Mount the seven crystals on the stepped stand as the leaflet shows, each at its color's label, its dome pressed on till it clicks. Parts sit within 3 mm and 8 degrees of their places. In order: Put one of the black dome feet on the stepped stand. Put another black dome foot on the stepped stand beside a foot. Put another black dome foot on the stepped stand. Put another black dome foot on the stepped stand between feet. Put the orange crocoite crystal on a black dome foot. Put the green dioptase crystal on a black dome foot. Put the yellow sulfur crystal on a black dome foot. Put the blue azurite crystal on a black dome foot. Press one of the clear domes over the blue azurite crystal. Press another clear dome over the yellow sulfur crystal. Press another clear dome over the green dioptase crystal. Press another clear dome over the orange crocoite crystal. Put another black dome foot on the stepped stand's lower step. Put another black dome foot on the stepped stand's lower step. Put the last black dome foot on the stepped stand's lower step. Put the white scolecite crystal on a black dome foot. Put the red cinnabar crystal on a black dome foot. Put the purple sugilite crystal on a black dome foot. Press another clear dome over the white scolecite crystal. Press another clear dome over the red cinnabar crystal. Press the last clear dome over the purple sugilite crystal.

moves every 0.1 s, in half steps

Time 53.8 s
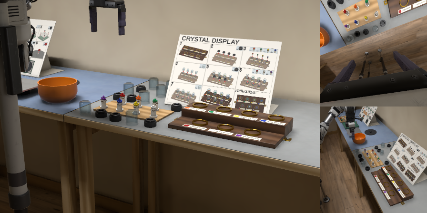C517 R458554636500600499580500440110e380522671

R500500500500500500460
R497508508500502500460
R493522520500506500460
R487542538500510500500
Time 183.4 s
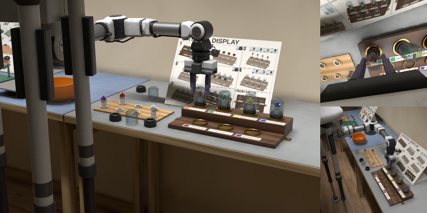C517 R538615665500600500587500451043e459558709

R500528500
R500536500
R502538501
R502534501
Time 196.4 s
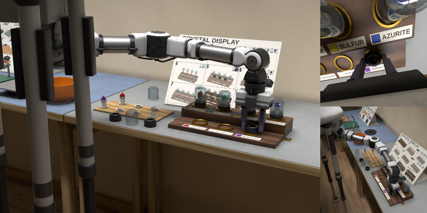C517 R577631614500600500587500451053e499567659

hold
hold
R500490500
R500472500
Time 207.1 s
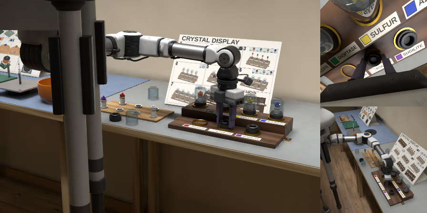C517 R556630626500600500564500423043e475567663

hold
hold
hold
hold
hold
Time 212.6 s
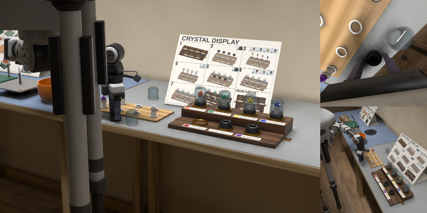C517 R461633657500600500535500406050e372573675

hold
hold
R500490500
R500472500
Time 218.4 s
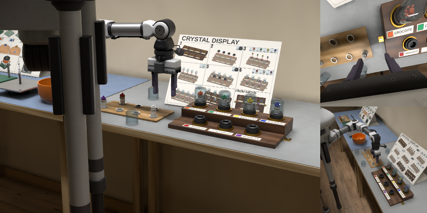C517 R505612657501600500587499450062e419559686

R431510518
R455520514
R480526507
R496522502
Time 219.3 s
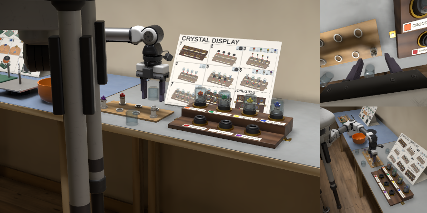C517 R495618660501600500587500450062e408562686

R501520498500500500480
R501540498
R501548498
R500542500
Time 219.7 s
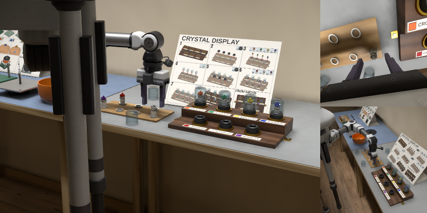C517 R495624660500600500587500450058e409565686

R500530500
R500520500
hold
hold
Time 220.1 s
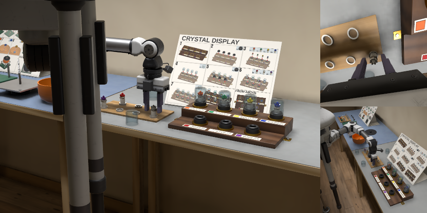C517 R495629660500600500587500450042e409567686

hold
hold
R500500500500500500475
hold
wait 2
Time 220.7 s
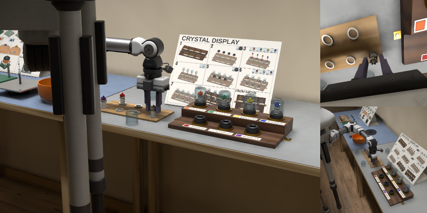C517 R495629660501600500587500450025e409567686

hold
hold
R500496500
R500480500500500500496e500496500
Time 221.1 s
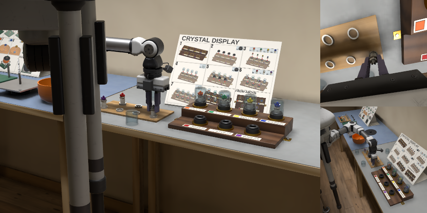C517 R495628660500600500587500450021e409567686

R508464496e513488500
R532460481e544484501
R561462466
R579470454
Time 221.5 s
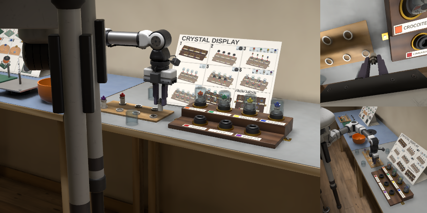C517 R501621656500600500587500450021e416564686

R589474452500500500500
R591480448
R592480447
R592480447
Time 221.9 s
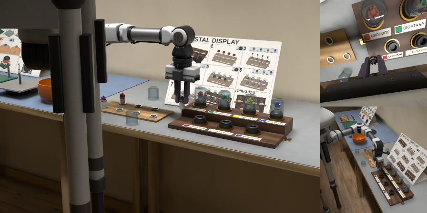C517 R520616646500600500587501450021e439560683

R591478448
R590478450
R590480450e591494456
R590482450
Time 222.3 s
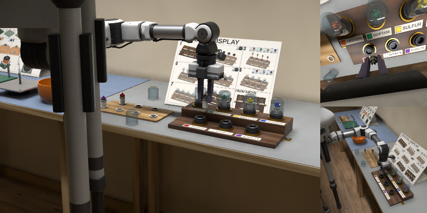C517 R542612634499600500587501450021e459558675

R587486450
R572498457
R554510468
R531520486
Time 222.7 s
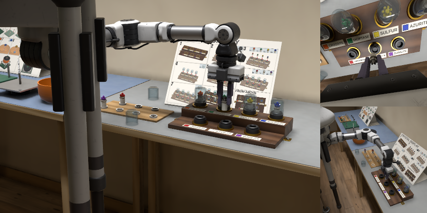C517 R556612626500600501587501450021e474557664

R511524496498500499500
R500520500
R500510500
R500504500
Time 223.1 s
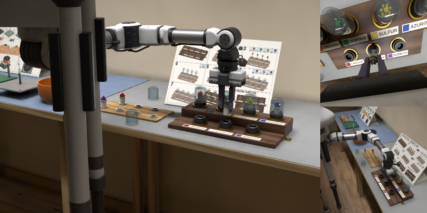C517 R556615626500600500587500450021e474559664

hold
hold
hold
R500516503
R500532503
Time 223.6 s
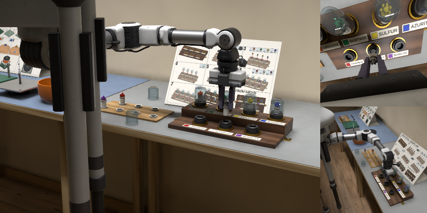C517 R556616626500600500587500450021e474560664

R500538503
R500532500
R500526500
R500522500
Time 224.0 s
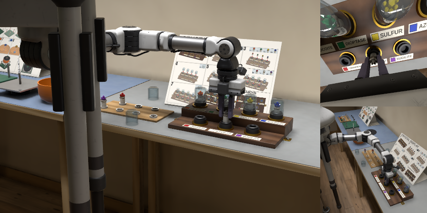C517 R556624626500600500587500450021e474563664

R500514500
hold
hold
R500502500500500500521
hold
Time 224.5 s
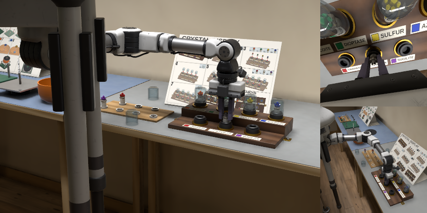C517 R556625626500600500587500450021e474564664

hold
hold
R500500500
hold
R500490500
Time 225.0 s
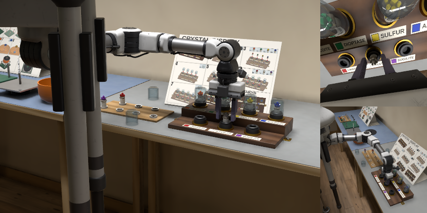C517 R556625626500600500587500450042e474564664

R500472500
R499446502
R498422503
R491406508
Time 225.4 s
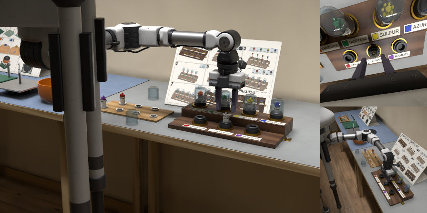C517 R556615626500600500587500450042e474559664

R485400516e487458508
R473408532
R458424549
R445450566
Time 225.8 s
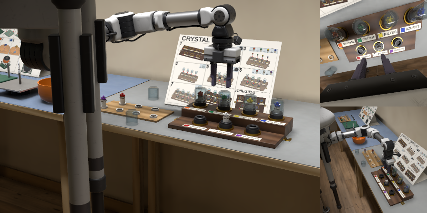C517 R551596633500600500587500450042e468550668

R436484575
R428508579
R422518577
R420518573
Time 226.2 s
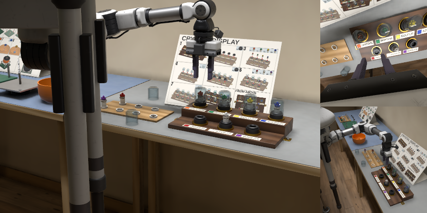C517 R538595647501600500587499450042e452551678

R418518569
R417520568
R415520566502500501500
R415520564
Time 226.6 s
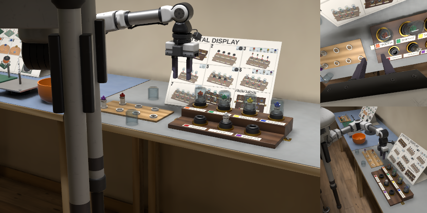C517 R519599663501600500587499450042e432554684

R413518562
R412518561e405520506
R412518561e406524502
R411520558
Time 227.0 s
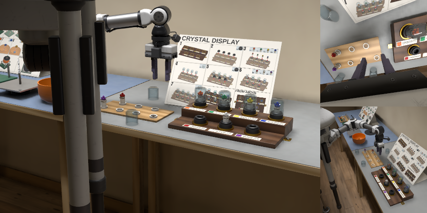C517 R502603674501600500587499450042e411558686

R411518558
R410520560
R410518560
R411520558
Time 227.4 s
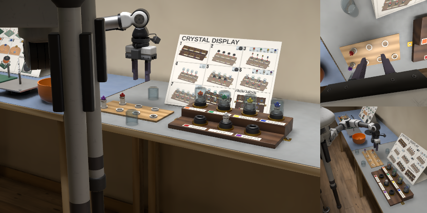C517 R481607688501600500587499450042e392561683

R415520556
R427524550500500503500
R443532540
R464534525
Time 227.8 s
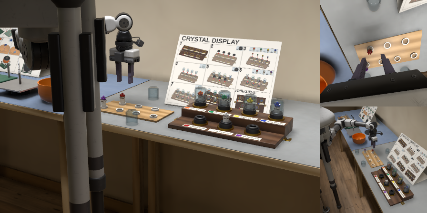C517 R466612699500600500587500450042e379564679

R483530510
R496522502
R500514500
R502508501
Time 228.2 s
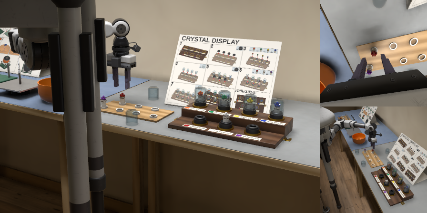C517 R464617700500600500587500450042e377566678

hold
hold
hold
R501522498e498518499
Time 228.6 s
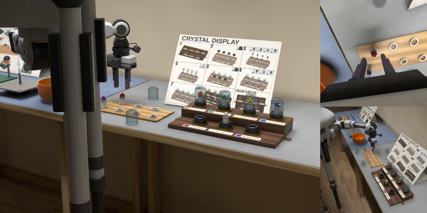C517 R464618700500600500587500450042e377566678

R502542497e501530498
R501550498
R500544500
R500534500
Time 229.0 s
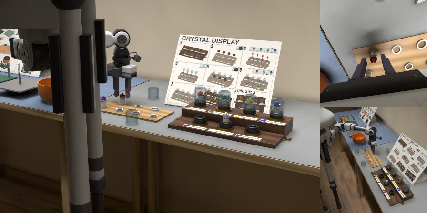C517 R464628700500600500587500450042e377572677

R500520500
hold
R500502500
hold
hold
R500500500500500500476
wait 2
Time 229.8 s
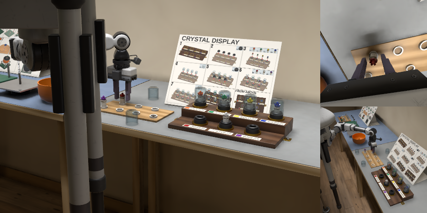C517 R464629700500600500587500450042e377573677

hold
hold
hold
hold
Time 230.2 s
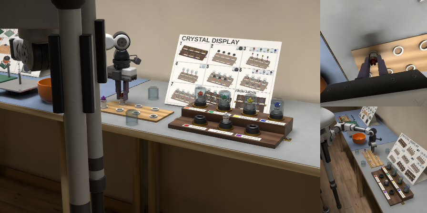C517 R464629700500600500587500450021e377573677

hold
R500490500500500500496
R501472498
R518460486
R542460464
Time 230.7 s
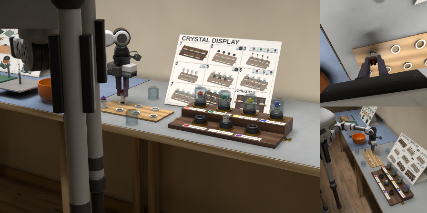C517 R464626699500600500587500450020e378570678

R564468445
R575478434
R580484430
R583484430e576500522
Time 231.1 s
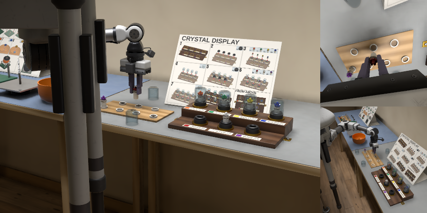C517 R478620688499600500587501450020e391567683

R584484428
R582484427
R581484428
R583484430500500497500
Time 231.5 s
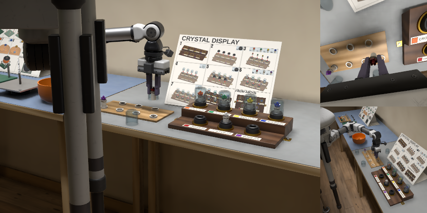C517 R497616671499600500587501450020e409566686

R583484430
R583482430
R581482428e598492489
R581484428
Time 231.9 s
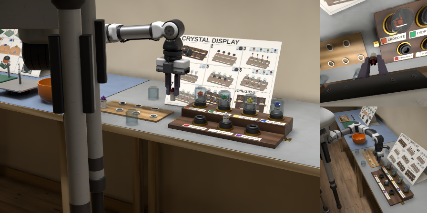C517 R515612656500600500587500450020e430563685

R581486428
R579488432
R570494440
R556508452
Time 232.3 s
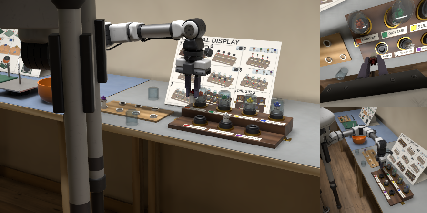C517 R531610642500600501587501450020e450561679

R537518468498500499500
R516524485
R504522498
R499514502
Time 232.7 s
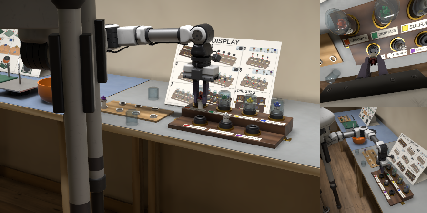C517 R536614637500600500587500450020e455563677

R500508500
hold
hold
hold
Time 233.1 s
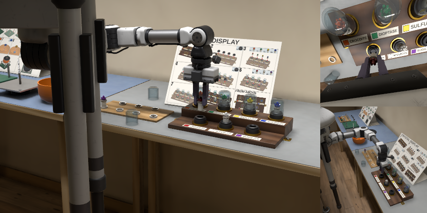C517 R536615637500600500587500450020e455563677

R499516502
R497534500
R498538499
R500530500
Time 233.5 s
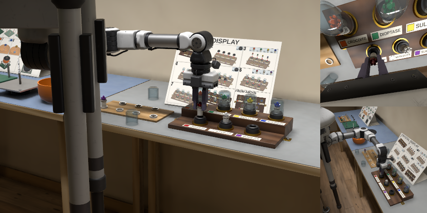C517 R535621637500600500587500450020e454566677

R500526500e501518498
R502524501e501518498
R502514501e501512498
R500504500
